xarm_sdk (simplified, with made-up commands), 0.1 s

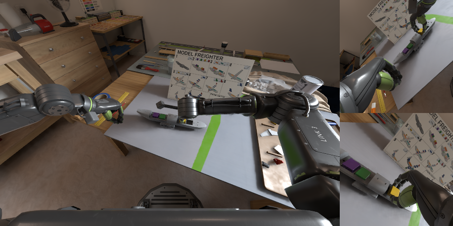R 461 -66 68, 1 0 -100, 97 -22 1, 23, tips 15 28 124, 24 66 125, 6 66 125, -10 42 56, -22 41 51. L 395 223 141, 0 -1 -100, -84 54 -1, 0, tips 15 -41 124, 24 -49 125, 6 -50 125, -10 -41 61, -21 -40 55. Base. Head 0 49. Camera 99 1 535, 65 0 -76, 0 -100 0
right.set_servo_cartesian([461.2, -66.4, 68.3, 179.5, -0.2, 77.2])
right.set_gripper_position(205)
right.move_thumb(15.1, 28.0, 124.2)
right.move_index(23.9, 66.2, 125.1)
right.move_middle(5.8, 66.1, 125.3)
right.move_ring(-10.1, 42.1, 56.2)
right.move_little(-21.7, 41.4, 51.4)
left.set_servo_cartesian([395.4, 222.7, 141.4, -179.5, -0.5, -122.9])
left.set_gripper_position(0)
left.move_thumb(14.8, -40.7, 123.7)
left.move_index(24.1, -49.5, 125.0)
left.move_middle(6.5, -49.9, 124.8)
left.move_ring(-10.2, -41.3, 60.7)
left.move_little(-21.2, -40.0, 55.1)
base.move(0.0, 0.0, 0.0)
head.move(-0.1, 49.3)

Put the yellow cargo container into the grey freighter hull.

right.set_servo_cartesian([461.4, -66.6, 64.9, 179.5, -0.2, 77.2])
right.set_gripper_position(74)
right.move_thumb(16.1, 41.5, 120.7)
right.move_index(22.4, 59.5, 123.3)
right.move_middle(6.2, 58.6, 122.2)
right.move_ring(-10.2, 42.3, 55.8)
right.move_little(-21.1, 40.8, 51.9)
left.set_servo_cartesian([395.2, 222.6, 141.5, -179.5, -0.5, -122.9])
left.move_thumb(15.0, -44.3, 122.5)
left.move_index(22.7, -47.2, 124.4)
left.move_middle(6.3, -48.3, 124.1)
left.move_ring(-10.4, -41.6, 60.7)
left.move_little(-21.0, -39.5, 55.1)
base.move(-0.1, 0.1, 0.0)
